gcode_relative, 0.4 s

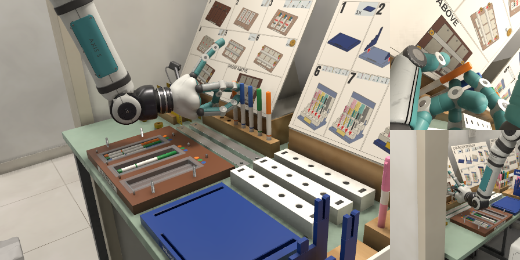R 703 -121 121, 96 -27 -4, -27 -96 0, 28, tips 0 -25 146, 110 -36 130, 12 16 146, -12 16 147, 20 7 93. Base. Camera 205 -822 392, 45 81 -39, 85 -52 -9

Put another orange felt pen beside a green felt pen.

G91 G1 X0.0 Y-0.8 Z-0.2 A0.0 B0.0 C0.0 S11.1
M100 (thumb) 0.0 11.3 0.3
M100 (middle) -3.8 -6.1 0.3
M100 (ring) 4.0 -5.9 0.0
